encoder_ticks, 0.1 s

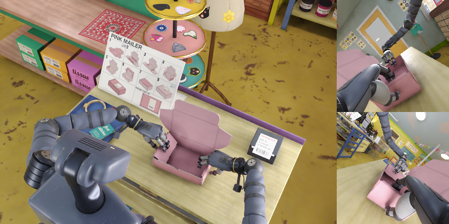R joints 50 36 -55 71 121 -72 -86, 538 -113 902, -2 44 -90, -14 89 44, 39, tips 15 20 124, 24 74 125, 6 74 125, -10 40 66, -22 39 59. L joints 45 48 -60 93 122 -46 -72, 508 98 916, 8 -48 -87, -13 86 -49, 27, tips 15 -26 125, 24 -68 125, 6 -68 125, -10 -40 66, -21 -39 60. Torso joints 722. Base. Camera -199 -405 2190, 54 35 -76, 56 -83 1
2621,2461,1419,2853,3420,1230,1068,39,15,20,124,24,74,125,6,74,125,-10,40,66,-22,39,59,2564,2595,1367,3104,3436,1523,1234,27,15,-26,125,24,-68,125,6,-68,125,-10,-40,66,-21,-39,60,722,0,0,2048

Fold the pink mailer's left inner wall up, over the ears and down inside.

2620,2442,1408,2814,3418,1215,1062,40,15,20,124,24,74,125,6,74,125,-10,38,69,-22,39,59,2607,2587,1321,3100,3369,1519,1303,26,15,-26,125,24,-68,125,6,-67,125,-10,-40,66,-21,-39,60,721,0,0,2048
